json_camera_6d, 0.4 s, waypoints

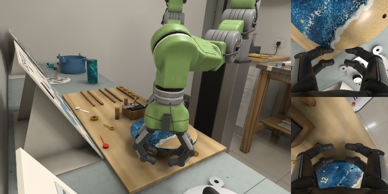R 65 73 675, -5 94 35, 99 9 -10, 25, tips 18 -21 131, 18 20 131, -18 21 131, -18 -21 131. L 38 148 455, -6 94 34, 99 9 -9, 25, tips 18 20 130, 18 -21 130, -18 -20 130, -18 20 130. Base. Camera 340, 6 -94 -35
{"right": {"position": [0.065, 0.073, 0.675], "rotation": [0.121, -0.339, 0.933, 0.991, 0.087, -0.097], "gripper": 0.025, "thumb": [0.018, -0.021, 0.131], "index": [0.018, 0.020, 0.131], "middle": [-0.018, 0.021, 0.131], "ring": [-0.018, -0.021, 0.131]}, "left": {"position": [0.038, 0.148, 0.455], "rotation": [0.118, -0.334, 0.935, 0.991, 0.094, -0.091], "gripper": 0.025, "thumb": [0.018, 0.020, 0.130], "index": [0.018, -0.021, 0.130], "middle": [-0.018, -0.020, 0.130], "ring": [-0.018, 0.020, 0.130]}, "base": [0.000, 0.000, 0.000]}

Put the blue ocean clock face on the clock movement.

{"right": {"position": [0.050, 0.036, 0.679], "rotation": [0.046, -0.339, 0.940, 0.998, 0.064, -0.026], "gripper": 0.025, "thumb": [0.018, -0.022, 0.131], "index": [0.018, 0.021, 0.131], "middle": [-0.018, 0.021, 0.131], "ring": [-0.018, -0.021, 0.131]}, "left": {"position": [0.040, 0.115, 0.466], "rotation": [0.120, -0.336, 0.934, 0.991, 0.093, -0.094], "gripper": 0.025, "thumb": [0.018, 0.020, 0.131], "index": [0.018, -0.021, 0.130], "middle": [-0.018, -0.020, 0.130], "ring": [-0.018, 0.020, 0.130]}, "base": [-0.001, 0.000, 0.000]}
